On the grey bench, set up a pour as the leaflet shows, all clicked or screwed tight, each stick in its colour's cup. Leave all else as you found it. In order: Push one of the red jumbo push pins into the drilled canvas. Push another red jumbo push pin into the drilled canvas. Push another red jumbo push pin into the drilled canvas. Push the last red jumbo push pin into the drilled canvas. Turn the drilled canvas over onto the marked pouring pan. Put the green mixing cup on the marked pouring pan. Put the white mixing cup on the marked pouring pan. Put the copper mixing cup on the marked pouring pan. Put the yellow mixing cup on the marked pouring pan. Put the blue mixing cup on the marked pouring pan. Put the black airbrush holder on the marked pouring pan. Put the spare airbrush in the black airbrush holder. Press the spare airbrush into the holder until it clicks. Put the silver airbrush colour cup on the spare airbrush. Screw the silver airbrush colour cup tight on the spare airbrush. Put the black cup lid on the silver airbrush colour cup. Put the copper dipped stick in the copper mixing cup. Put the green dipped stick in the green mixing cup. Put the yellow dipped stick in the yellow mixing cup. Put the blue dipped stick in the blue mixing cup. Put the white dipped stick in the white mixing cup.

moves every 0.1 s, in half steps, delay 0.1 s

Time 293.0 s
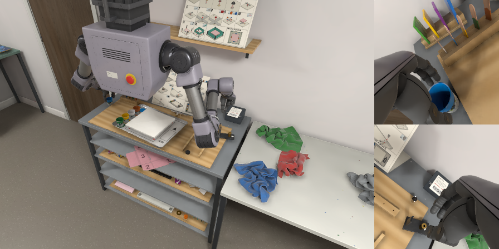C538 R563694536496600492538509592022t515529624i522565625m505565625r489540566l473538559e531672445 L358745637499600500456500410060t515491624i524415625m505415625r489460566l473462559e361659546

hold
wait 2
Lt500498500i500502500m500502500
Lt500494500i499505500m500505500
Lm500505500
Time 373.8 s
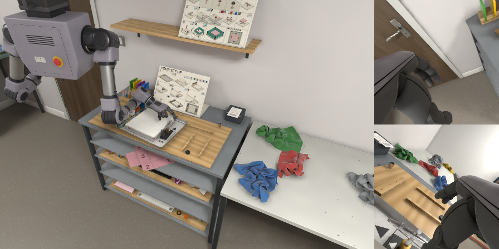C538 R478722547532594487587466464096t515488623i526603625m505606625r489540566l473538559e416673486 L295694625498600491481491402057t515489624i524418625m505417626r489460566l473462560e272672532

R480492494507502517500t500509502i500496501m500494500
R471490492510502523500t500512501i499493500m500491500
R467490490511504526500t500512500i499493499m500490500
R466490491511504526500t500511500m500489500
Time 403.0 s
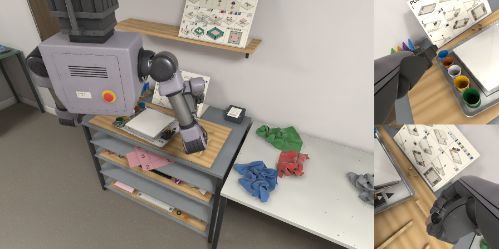C538 R519694533499600491507509599014t515533624i522562624m505561625r488543556l472540551e518672438 L380702571510598485447492416029t556396574i530357597m505347602r480355598l456378585e365675482

B490497502
B489498502
B489498503
B489497503
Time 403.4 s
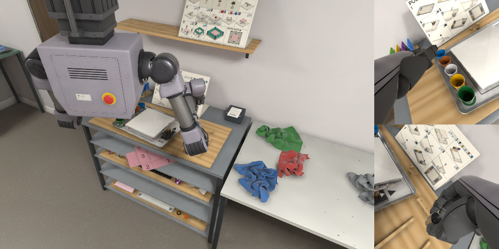C538 R519694530500600491507509599014t515533624i522562624m505561625r488543556l472540551e519672434 L380702567510598485447493415029t556396574i530357597m505347602r480355598l456378585e366675477

B489497502
B489497502
Rt501512496i500495498 B489497502
B489497503
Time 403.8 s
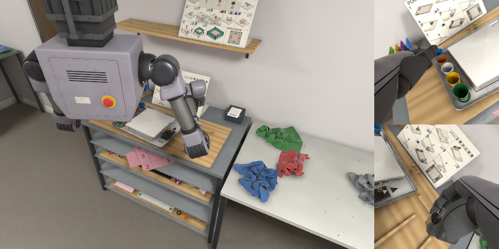C538 R520694526500600491506509599014t515533624i522562624m505561625r488543556l472540551e520672430 L380702561510598485448492415029t556396574i530357597m505347602r480355598l456378585e367675472

B489497502
B490497502
B490497502
B490498502
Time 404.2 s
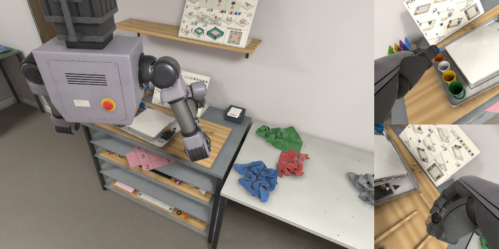C538 R520694522500600491505509599014t515533624i522562624m505561625r488543556l472540551e521672425 L380702556510598485448493415029t556396574i530357597m505347602r480355598l456378585e368675466

B491498502
B492498502
B492498502
B493498501
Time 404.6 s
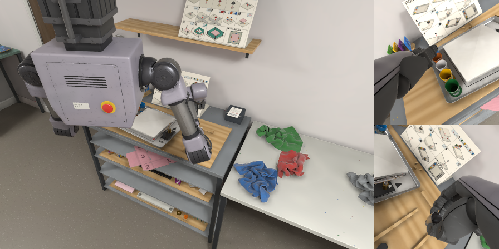C538 R520694519500600491505509599014t515533624i522562624m505561625r488543556l472540551e521672423 L380702553510598485449493414029t556396574i530357597m505347602r480355598l456378585e368675463

B493498501
B495498501
B495499501
L500500500 B496499501
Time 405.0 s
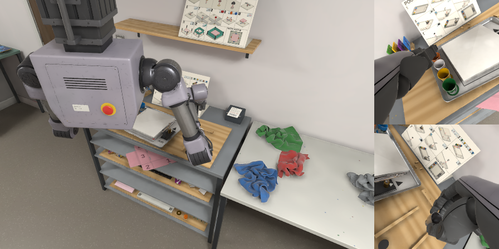C538 R520694516500600491504509600014t515533624i522562624m505561625r488543556l472540551e522672421 L380702550511598485449493414029t556396574i530357597m505347602r480355598l456378585e369675460

hold
B499500501
hold
hold
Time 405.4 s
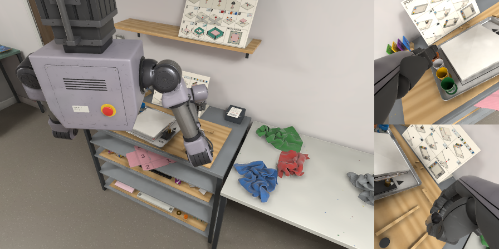C538 R521694516500600491504509600014t515533624i522562624m505561625r488543556l472540551e522672420 L380702548511598485449493414029t556396574i530357597m505347602r480355598l456378585e369675459

hold
hold
hold
hold
hold
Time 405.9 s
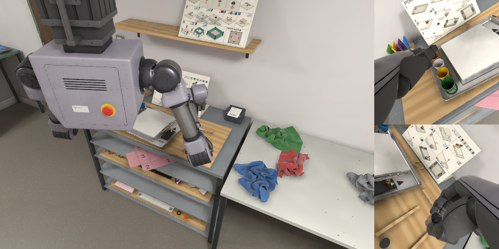C538 R520694516500600491504509600014t515533624i522562624m505561625r488543556l472540551e522672420 L380702548511598485449493414029t556396574i530357597m505347602r480355598l456378585e369675459

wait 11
L524488510504510497500
L550476521508520493500
L572466530510526489500
L577462531513530489500
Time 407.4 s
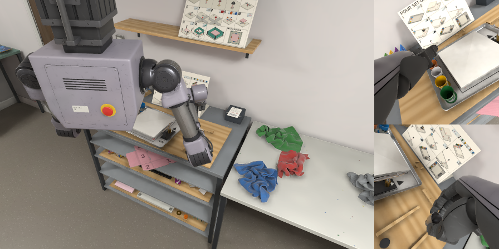C538 R520694516500600491504509600014t515533624i522562624m505561625r488543556l472540551e522672420 L388699552513598488440498420029t556396574i530357597m505347602r480355598l456379585e374674463

L584458534514534487500
L585458535514534487500
L585460535513534489500
L584460534514534487500
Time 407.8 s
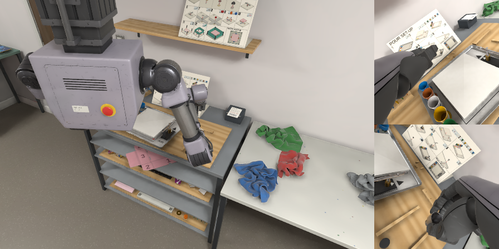C538 R520694516500600491504509600014t515533624i522562624m505561625r488543556l472540551e522672420 L404691558519598493425510435029t556396574i530357597m505347602r480355598l456379585e381671471

L581460535514534487500
L581460535514534487500
L583460536514534487500
L584460534514534487500
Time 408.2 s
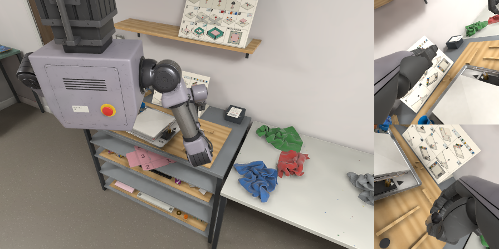C538 R520694516500600491504509600014t515533624i522562624m505561625r488543556l472540551e522672420 L423682567527596497412523460029t556396574i530357597m505347602r480355598l456379585e392662484

L583458536514534487500
L583458536514534487500
L581460535514532487500
L582462533513532489500
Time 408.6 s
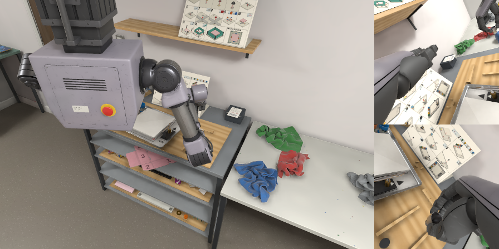C538 R520694516500600491504509600014t515533624i522562624m505561625r488543556l472540551e522672420 L438674573534594499407533482029t556396574i530357597m505347602r480355598l456379585e397654493

L574464531512528490500
Ri500495500m500493497 L566466530510524489500
L536482517505514494500
hold
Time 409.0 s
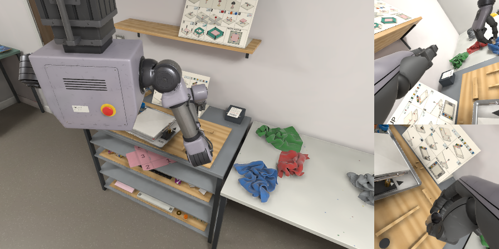C538 R520694516500600491504509600014t515533624i522563625m505561625r488543556l472540551e522672420 L453668579540592498408540502029t556396574i530357597m505347602r480355598l456378585e402640504

hold
L500500500
hold
B500499501
B502491507
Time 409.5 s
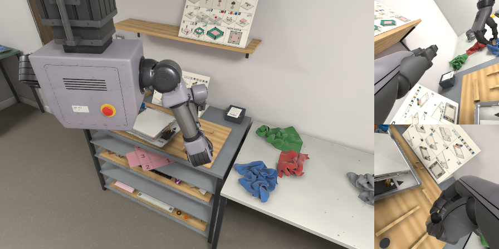C538 R520694516500600491504509600014t515533624i522562625m505561625r488543556l472540551e522672420 L454667580540591498409540503029t556396574i530357597m505347602r480355598l456378585e402637505

B506476518
B510460530
B513450537
B513451537
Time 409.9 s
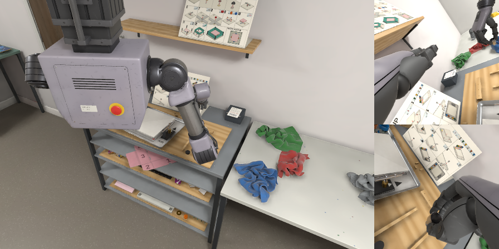C538 R524694521500600491499509600014t515533624i522562625m505561625r488543556l472540551e531672425 L455667582540592500409540499029t556396574i530357597m505347602r480355598l456379585e407637505

B511458532
B507473521
B501488510
L495502497 B493491511
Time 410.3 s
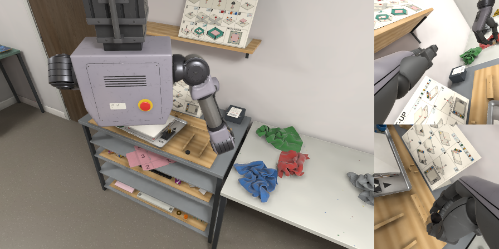C538 R533694533501600491491509599014t515533624i522562625m505561625r488543556l472540551e548672438 L459667588541591504409541491029t556396574i530357597m505347602r480355598l456378585e417637507

B484480523
B477466537
B471454549
Ri500494498 B469449554
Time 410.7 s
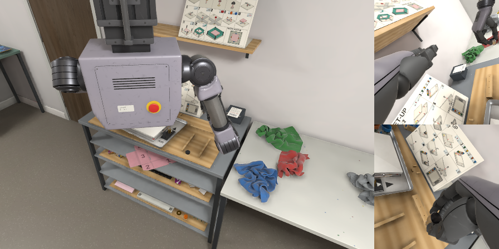C538 R534694533502600491484509598014t515533624i522562625m505561625r488543556l472540551e555672439 L456667583540592506410540485029t556396574i530357597m505347602r480355598l456379585e421637500

B468447556
B470452551
B475461543
B482473531
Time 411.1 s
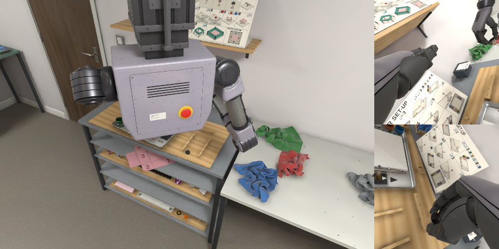C538 R541694533503600491468509594014t515533624i522562625m505561625r488543556l472540551e578672445 L456667569538591513414541470029t556396574i530357597m505347602r480355598l456379585e435637480

B491486516
B494494508
B487493512
B474485524
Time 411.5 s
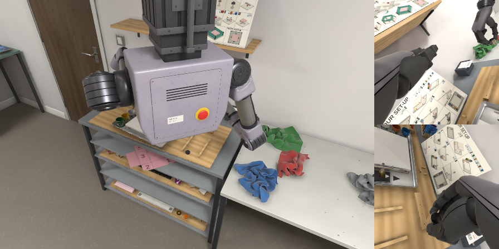C538 R542694533503600492463509593014t515533624i522562625m505561625r488543556l472540551e583672446 L455667565537591515415540466029t556396574i530357597m505347602r480355598l456379585e439637475

B461476535
B452470543
B447466549
B447466550
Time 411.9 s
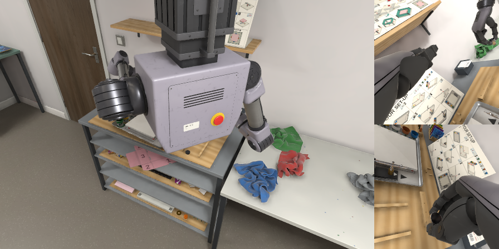C538 R544694527504600492456509589014t515533624i522562625m505561625r488543556l472540551e592672444 L455667551536591518418540459029t556396574i530357597m505347602r480355598l456379585e446637461

B449467548
B455471542
B465478533
B476486523
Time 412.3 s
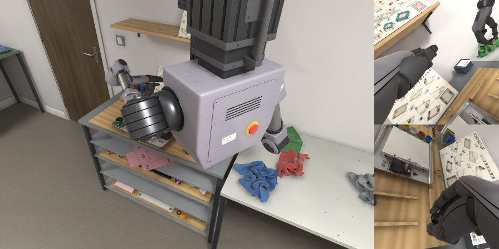C538 R550694517505600493444509582014t515533624i522562625m505561625r488543556l472540551e608672442 L458668529534591523425541448029t556396574i530357597m505347602r480355598l456379585e461637439

B489494510
hold
hold
hold
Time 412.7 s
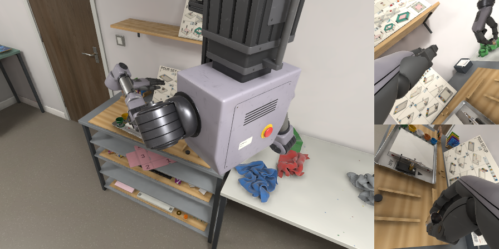C538 R551694515505600493441509580014t515533624i522562625m505561625r488543556l472540551e613672441 L459667523532591524427540445029t556396574i530357597m505347602r480355598l456379585e466637433

hold
hold
hold
R483488511500490500500
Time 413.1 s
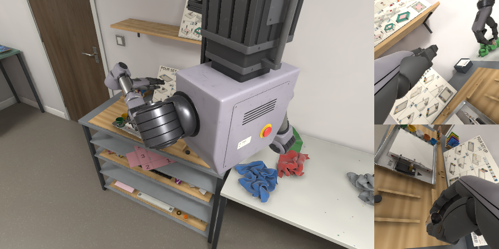C538 R551694515505600493441509580014t515533624i522562625m505561625r488543556l472540551e612672442 L458667523532591524427540445029t556396574i530357597m505347602r480355598l456379585e465637433

R466474523501478503500
R449460534501468503500
R443458536501464503500
R437456539501462503500
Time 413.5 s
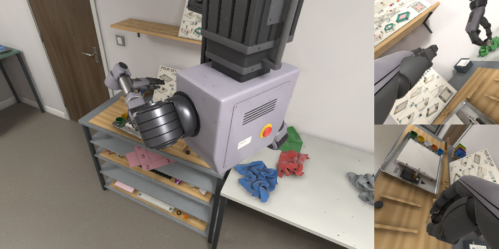C538 R542687521505600495426508567014t515533624i522562625m505561625r488543556l472540551e604672452 L459667523532592524427540445029t556396574i530357597m505347602r480355598l456379585e465637433

R434456540501462503500
R437456539501462503500
R437456539501460503500
R437456539501460503500
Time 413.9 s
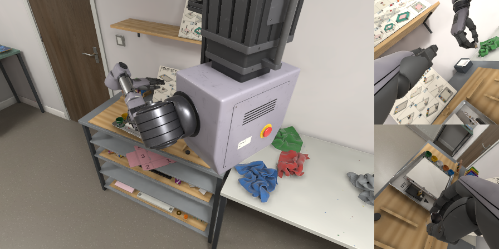C538 R529679529505600496410506544014t515533624i522562625m505561625r488543556l472540551e588671466 L458667523532592524427540445029t556396574i530357597m505347602r480355598l456379585e465637433

R440458539501462503500
R438458538500462504500
R440458537501462503500
R440458539501462503500
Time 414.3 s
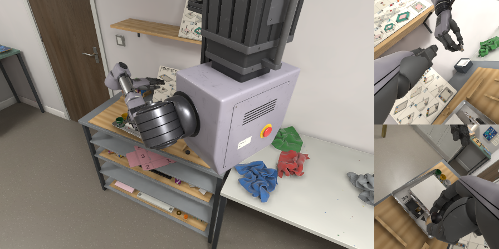C538 R517671536504600497402504521014t515533624i522562625m505561625r488543556l472540551e576666475 L459667523532592524427540445029t556396574i530357597m505347602r480355598l456379585e465637433

R440458539501462503500t500511497i500494498
R440458539501462503500
R438456538501462503500
R437458539501462503500
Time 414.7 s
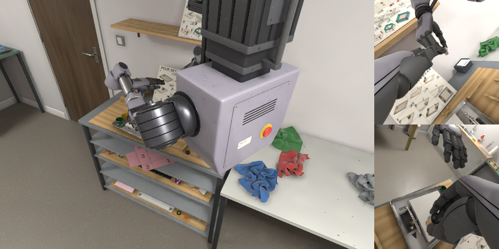C538 R505662544503600499400503494014t515532624i522562625m505561625r488543556l472540551e561655486 L458667523532592524427540445029t556396574i530357597m505347602r480355598l456379585e465637433

R437456539501462503500
R440458537501464503500
R447462533501468503500
R453468530501472503500
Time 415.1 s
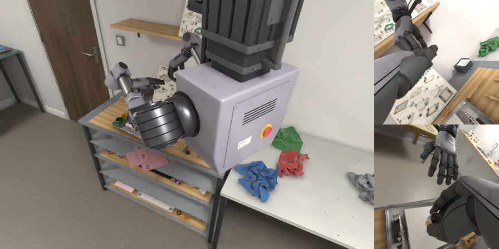C538 R491653552501600499406501465014t514532624i522562625m505561625r488543556l472540551e543633497 L458667523532592524427540445029t556396574i530357597m505347602r480355598l456379585e465637433

R460474525501478503500
R477484515501488503500
R493494505502496501500t502512497m500494497
R500502500
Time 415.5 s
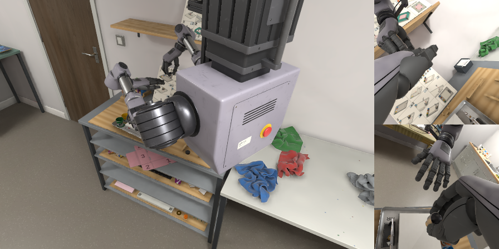C538 R485649555500600499411500455014t514532624i522562625m505561625r488543556l472540551e538622500 L458667523532591524427540445029t556396574i530357597m505347602r480355598l456379585e465637433

hold
hold
R500506500 L500504500
R500514500e500512500 L500512500e500512500
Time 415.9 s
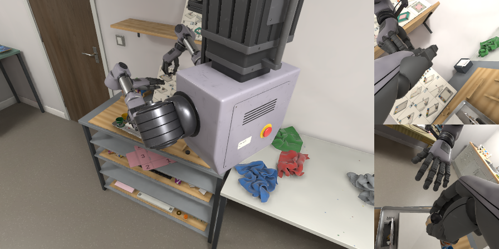C538 R485649555500600500411500455014t515532624i522562625m505560624r488543556l472540551e538622500 L458667523532591524427540445029t556396574i530357597m505347602r480355598l456378585e465637433

R500522500e500524500 L500522500e500524500
R501532498e500534500 L500532500e500536500
R500538500e500540500 L500538500e500540500
R500546500e500544500 L500546500e500544500
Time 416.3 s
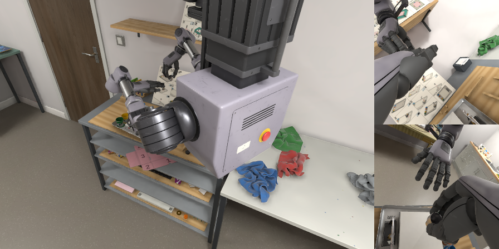C538 R485656555500600500411500455014t515532624i522562625m505560624r488543556l472540551e538628500 L458674523532591524427540445029t556396574i530357597m505347602r480355598l456379585e465644433

R500554500e501548498 L500554500e500546500
R500556500e501550498 L500556500e500546500
R500550500e500546500 L500550500e500546500
R500542500e500544500 L500544500e500546500
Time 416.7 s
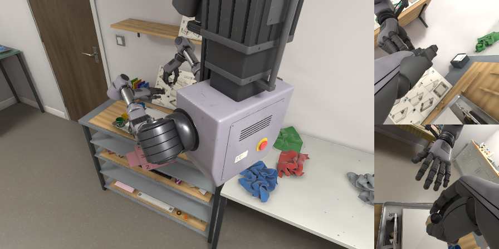C538 R485667555500600500411500455014t515532624i522562625m505560624r488543556l472540551e539638500 L458685523532591524427540445029t556396574i530357597m505347602r480355598l456379585e465653433

R500540500e500542500 L500542500e500544500
R500544500e500542500 L500544500e500544500
R500544500e500544500 L500544500e500544500
R500544500e500544500 L500544500e500544500
